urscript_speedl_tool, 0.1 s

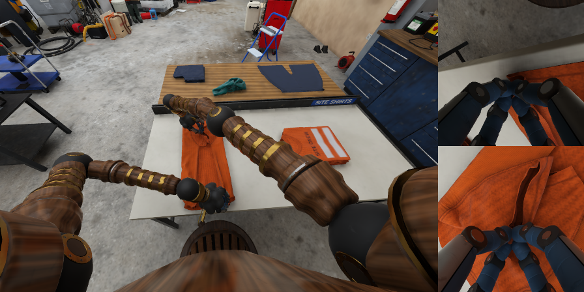R -124 759 663, 49 87 5, -87 49 -10, 4, tips 0 -10 180, 12 2 180, 0 14 180, -12 2 180. L 31 762 187, 50 87 5, -77 47 -43, 0, tips 0 11 179, 8 1 180, -1 -8 181, -14 -2 178. Base. Head -5 55. Camera 806, 0 82 57, 100 0 0

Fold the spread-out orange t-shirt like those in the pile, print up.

speedl(in_tool([0.000, 0.018, -0.007, -0.04, 0.01, -0.01]), a=5) # right
rq_move(255) # right
set_thumb([0.000, 0.000, 0.000]) # right
set_index([0.000, 0.000, 0.000]) # right
set_middle([0.000, 0.000, 0.000]) # right
set_ring([0.000, 0.000, 0.000]) # right
speedl(in_tool([-0.012, 0.023, -0.016, 0.00, 0.00, 0.00]), a=5) # left
rq_move(255) # left
set_thumb([0.000, 0.000, 0.000]) # left
set_index([0.000, 0.000, 0.000]) # left
set_middle([0.000, 0.000, 0.000]) # left
set_ring([0.000, 0.000, 0.000]) # left
set_base([0.000, 0.000, 0.00])
set_head([0.00, 0.00])
